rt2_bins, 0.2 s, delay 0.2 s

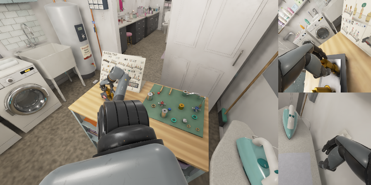R 527 -238 1109, 0 0 -100, 98 18 0, 34, tips 17 21 123, 26 72 125, 6 72 125, -15 72 121. L -20 780 969, -3 -1 -100, 87 -50 -2, 33, tips 17 -22 124, 26 -71 125, 6 -72 125, -13 -40 67. Base. Head 77 43. Camera 69 81 1550, 17 72 -68, 97 -23 0

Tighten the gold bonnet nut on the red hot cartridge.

0 128 128 128 128 128 128 163 128 128 128 128 128 128 128 128 128 128 128 128 128 128 128 128 128 126 215 129 120 126 128 133 127 128 133 126 128 128 126 128 128 128 128 128
